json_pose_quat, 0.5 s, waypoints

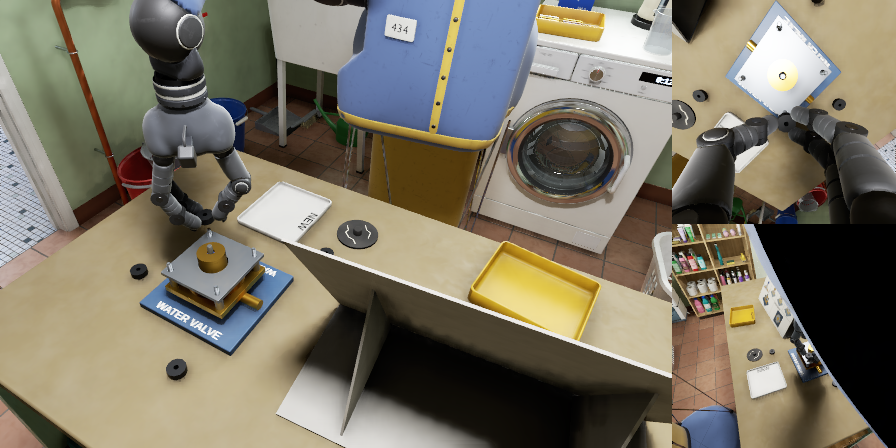R 675 -193 120, 0 -1 -100, 50 -87 0, 14, tips 0 -19 176, 15 18 178, -15 17 178. Camera 1090 161 552, -71 -25 -66, -36 93 3
{"arm": {"position": [0.675, -0.193, 0.120], "rotation": [0.002, 0.966, 0.260, -0.003], "gripper": 0.014, "thumb": [0.000, -0.019, 0.176], "index": [0.015, 0.018, 0.178], "middle": [-0.015, 0.017, 0.178]}}

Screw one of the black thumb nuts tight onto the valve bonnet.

{"arm": {"position": [0.675, -0.192, 0.118], "rotation": [0.000, 0.964, 0.264, 0.003], "gripper": 0.000, "thumb": [0.000, -0.009, 0.172], "index": [0.015, 0.008, 0.175], "middle": [-0.015, 0.010, 0.175]}}
